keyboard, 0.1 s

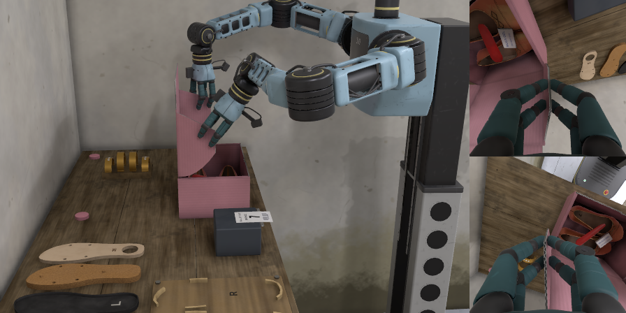R -101 430 1728, 0 100 7, 44 6 -90, 0, tips 19 -9 130, 19 5 130, -19 7 131, -19 -7 131. L -69 434 1387, -57 82 11, -25 -4 -97, 0, tips 18 8 130, 19 -6 130, -19 -8 130, -19 6 130. Base. Camera 677, 0 33 94, 100 0 0

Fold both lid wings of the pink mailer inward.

R> d2 s6 e4 L> d1 w6 q4
